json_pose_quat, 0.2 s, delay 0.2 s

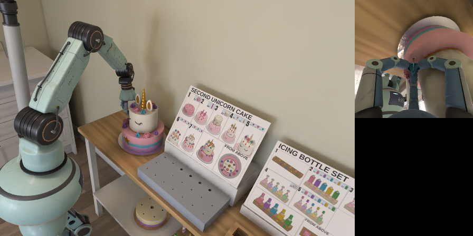R 414 288 77, 5 -19 -98, 43 -88 19, 22, tips 0 -20 132, 17 9 132, -16 9 132. Base. Camera 62 -872 845, 41 73 -54, 89 -44 8
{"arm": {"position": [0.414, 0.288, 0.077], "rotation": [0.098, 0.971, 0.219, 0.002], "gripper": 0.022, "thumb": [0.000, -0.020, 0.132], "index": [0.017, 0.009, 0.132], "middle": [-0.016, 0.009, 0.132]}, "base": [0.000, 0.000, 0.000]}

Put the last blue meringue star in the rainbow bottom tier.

{"arm": {"position": [0.414, 0.287, 0.073], "gripper": 0.008, "thumb": [0.000, -0.018, 0.130], "index": [0.013, 0.006, 0.130], "middle": [-0.014, 0.007, 0.131]}}
